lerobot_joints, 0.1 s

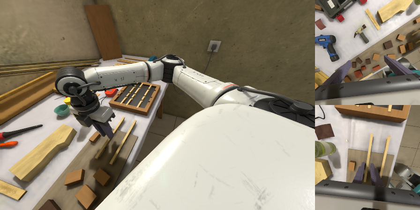R joints 82 26 -80 101 -96 97 139, 436 -79 54, 0 0 -100, -91 -42 0, 22. L joints 117 74 -84 120 113 -112 51, 330 330 226, 0 0 -100, 0 -100 0, 128. Torso joints 359. Base. Camera 125 -59 460, 48 -51 -71, -73 -68 0
{"right_j1.pos": 81.7, "right_j2.pos": 26.0, "right_j3.pos": -80.1, "right_j4.pos": 100.9, "right_j5.pos": -96.0, "right_j6.pos": 97.5, "right_j7.pos": 138.8, "right_grip.pos": 17, "left_j1.pos": 116.5, "left_j2.pos": 73.8, "left_j3.pos": -84.4, "left_j4.pos": 120.2, "left_j5.pos": 113.2, "left_j6.pos": -112.1, "left_j7.pos": 51.3, "left_grip.pos": 100, "t1.pos": 359.4, "forward.pos": 0.0, "left.pos": 0.0, "turn_left.pos": 0.0}

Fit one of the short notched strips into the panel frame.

{"right_j1.pos": 80.8, "right_j2.pos": 26.4, "right_j3.pos": -80.7, "right_j4.pos": 100.9, "right_j5.pos": -96.9, "right_j6.pos": 96.6, "right_j7.pos": 137.9, "right_grip.pos": 17, "left_j1.pos": 116.5, "left_j2.pos": 73.8, "left_j3.pos": -84.4, "left_j4.pos": 120.2, "left_j5.pos": 113.2, "left_j6.pos": -112.1, "left_j7.pos": 51.3, "left_grip.pos": 100, "t1.pos": 359.3, "forward.pos": 0.0, "left.pos": 0.0, "turn_left.pos": 0.0}
